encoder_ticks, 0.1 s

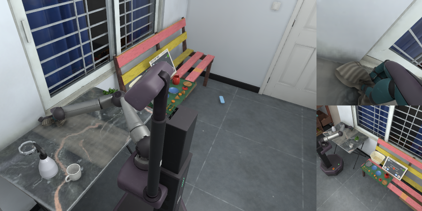R joints 31 77 74 75 -128 67 87, 766 -15 757, 24 -13 -96, 84 -46 27, 0, tips 23 40 122, 19 61 125, 3 49 126, -12 47 122, -27 49 109. Torso joints 502. Base. Camera -285 655 1771, 33 -71 -62, -88 -47 7
2398,2925,2893,2905,595,2809,3039,0,23,40,122,19,61,125,3,49,126,-12,47,122,-27,49,109,502,0,0,2048

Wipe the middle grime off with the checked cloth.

2464,2929,2890,2888,602,2802,3032,0,20,67,108,20,44,118,5,37,119,-12,47,122,-28,50,109,503,0,0,2048
